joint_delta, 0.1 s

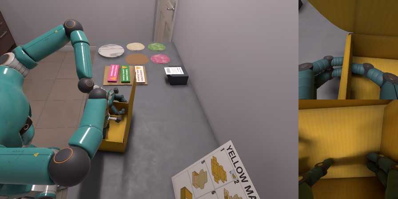R joints 130 56 -89 110 -79 80 10, 469 -67 819, 2 -1 -100, -32 -95 0, 74, tips 0 -44 146, 12 47 146, -12 47 146. L joints 142 56 -114 124 -139 60 14, 583 52 836, 73 -17 -66, -26 -96 -5, 8, tips 0 13 128, 12 -12 130, -12 -12 130. Torso joints 316. Base. Camera 495 -587 1537, 23 68 -69, 97 -25 8

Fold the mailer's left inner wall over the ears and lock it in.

R487500494502489486496499t500499500i500497501m500498501 L474490497495461509523492t500498499i500502500m500503499 B500500500
